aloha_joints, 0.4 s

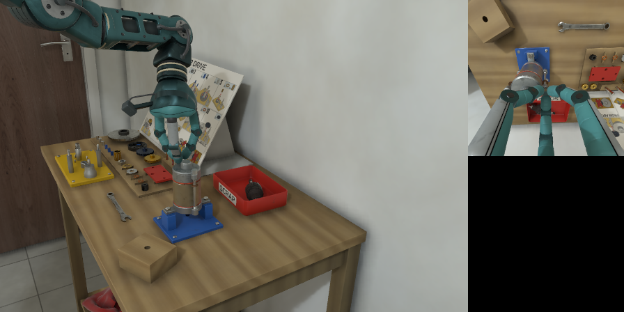R joints -13 46 35 -27 -107 -42, 569 65 154, 8 1 -100, 58 82 6, 7, tips 0 -13 152, 10 6 152, -10 6 153. Torso joints 839. Base. Camera 187 -659 494, 54 75 -39, 81 -58 2
[-0.231, 0.808, 0.614, -0.466, -1.872, -0.740, 0.05, 0.000, -0.013, 0.152, 0.010, 0.006, 0.152, -0.010, 0.006, 0.153, 0.839, 0.000, 0.000, 0.000]

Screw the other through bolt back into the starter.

[-0.276, 0.571, 1.071, -0.697, -1.613, -1.529, 0.07, 0.000, -0.014, 0.151, 0.012, 0.007, 0.152, -0.011, 0.007, 0.151, 0.839, 0.000, 0.000, 0.000]
